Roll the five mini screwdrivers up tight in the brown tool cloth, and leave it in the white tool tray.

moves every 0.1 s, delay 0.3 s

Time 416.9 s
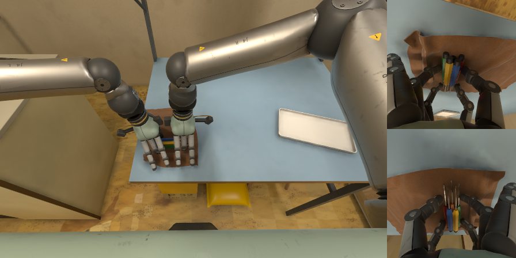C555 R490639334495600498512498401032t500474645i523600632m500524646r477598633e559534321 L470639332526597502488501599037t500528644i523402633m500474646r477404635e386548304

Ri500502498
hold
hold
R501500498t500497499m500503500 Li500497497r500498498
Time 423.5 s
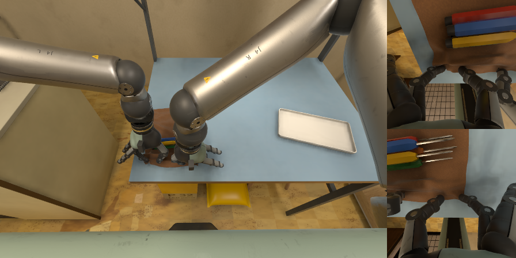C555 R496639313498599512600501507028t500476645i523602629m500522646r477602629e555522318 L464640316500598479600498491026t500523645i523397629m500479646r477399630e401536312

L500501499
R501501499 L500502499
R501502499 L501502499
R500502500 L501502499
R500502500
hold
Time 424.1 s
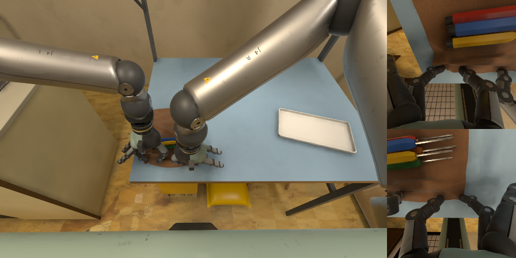C555 R496639313498599512600501507028t500476645i523602629m500522646r477603629e555522318 L464640316500598479600498491027t500523645i523397629m500479646r477399631e400537313

Rt500499500 Lm500498501
R501502500
Rm500499501
hold
L501502499500500500500
L501502499500500501500m500497501
R499502499 L502502499500500502500
L503502498500501502500
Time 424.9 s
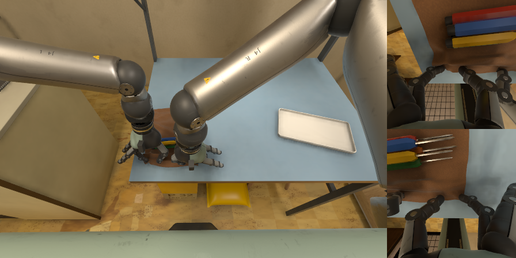C555 R496639313498599512600502507028t500477645i523602629m500522646r477603629e555522319 L464640316499598479600499491027t500523645i523398629m500479646r477399631e401537313

R498502499500500501500 L503502498500501502500
R497502499 Lm500498502
L502502499t500503501m500499501
Lm500500501
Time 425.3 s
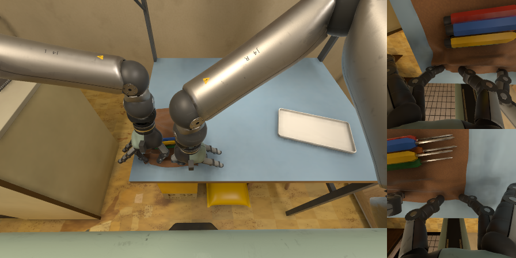C555 R496639313498599512600501506028t500476645i523602629m500522647r477603629e554522319 L464640316497598480600501491027t500523645i523398629m500478646r477399631e403536314

Lt500504501
hold
Rm500497500 Lt500504501m500501500
Rt500501500 Lt500501501m500503500r500498498
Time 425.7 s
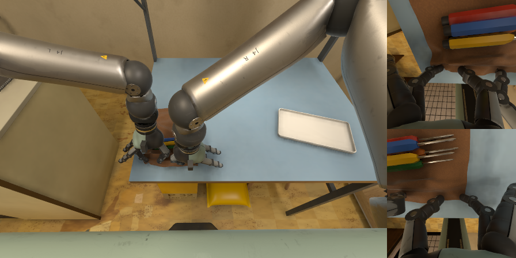C555 R496639313498599512600501506030t500476645i523602629m500524647r477603629e554522319 L464640316496598480599502490028t500522644i523398629m500476647r477399631e404536315

R498502499t500505500m500494500 L502502498t500497501m500506500
hold
Lt500496501m500506500
Rt500505500m500495500 Lt500495500m500506499
Rt500505500m500495500 Lt500495500m500506500
Rm500495500 Lt500495500m500506500
Rt500505500m500495500 L499503499t500495500m500505500
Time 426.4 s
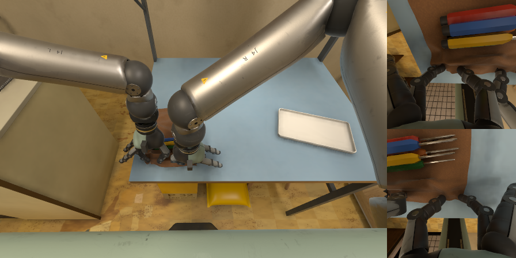C555 R495639313498599512600501506023t500480645i523602629m500521647r477603629e554522319 L465640316496598480599502490022t500520645i523398629m500480647r477400631e404536314

Rt500505500m500495500 Lt500494500m500506500
Rt500505500m500495500 Lm500506500
Rt500505500m500495500 Lt500493500m500506500
R501502500t500505500m500495500 L498503499t500493499m500506499
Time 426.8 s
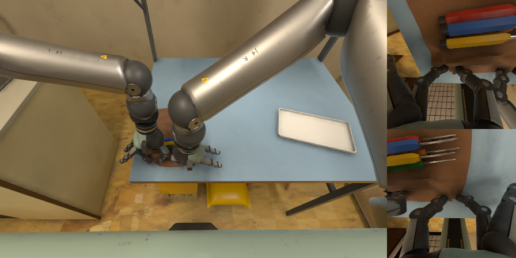C555 R495639313497599512600502506014t500484645i523602629m500516646r477603629e554523319 L465640316497598480599501490013t500517645i523398629m500487647r477400631e404536314

Rt500501500m500495500 Lt500493499m500506499
Rm500495500 L498503499t500492499m500506500
R502503500m500495500 Lm500505500
Rm500495500 Lt500492499
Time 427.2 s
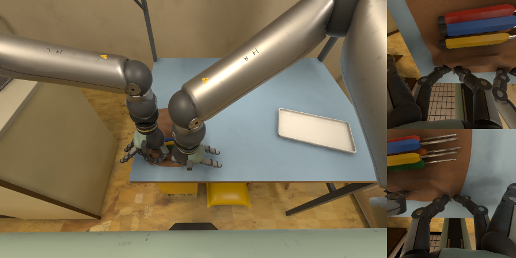C555 R495639313497599512600503507006t500487645i523602629m500510646r477603629e554523319 L465640316497598480599501490004t500514646i523398629m500493647r477400631e404536315

Rm500495500 Lt500495498m500504498r500498498
R501502499m500495500 L498503499t500485493i500503503m500519490r500500499
Rt500506498m500492497r500499501 Lt500476487i500506505m500533479r500502502
Rt500517493i500497502m500478487r500495504 Lt500469482i500506505m500540469r500505504
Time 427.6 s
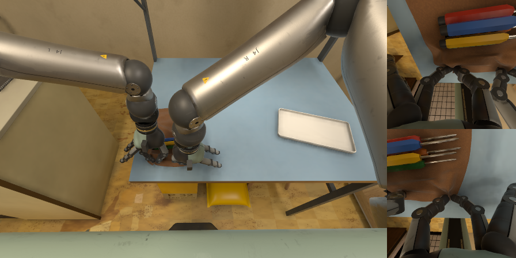C555 R495639314497599512600503507001t500487645i523602629m500505647r477603629e554523319 L465639316497598480599501490000t500513647i523398629m500495648r477400631e404536315

Rt500526486i500494505m500466475r500494505 Li500506505r500506504
Rt500529484i500493505m500463472r500494505 L498502499i500506505m500539470r500506505
Rt500528484i500494505r500494505 Li500507505r500507505
Ri500494505r500494505 L499503498i500507505r500507504
